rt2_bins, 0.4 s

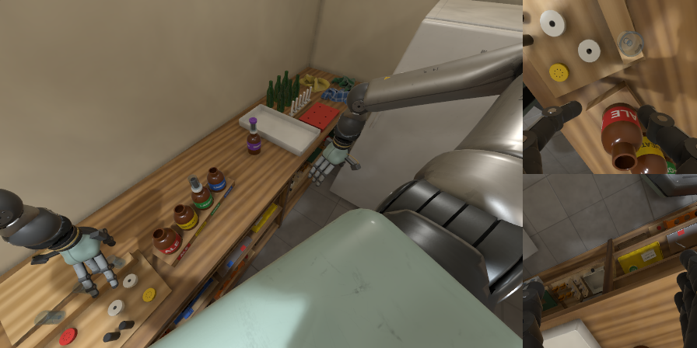R 361 -503 1097, 0 -1 -100, 0 100 -1, 126, tips 0 -75 145, 23 74 147, 0 74 147, -23 74 147. L 485 284 1067, 1 -1 -100, 99 -14 1, 54, tips 0 37 145, 23 -102 129, 0 -35 147, -23 -99 133. Base. Camera 119 -40 1659, 52 -32 -79, -52 -85 0

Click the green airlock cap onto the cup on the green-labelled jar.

0 128 128 128 128 128 128 0 128 128 128 128 128 128 128 128 128 128 128 128 103 196 115 128 128 70 144 128 128 128 128 128 128 128 128 128 128 128 128 128 128 128
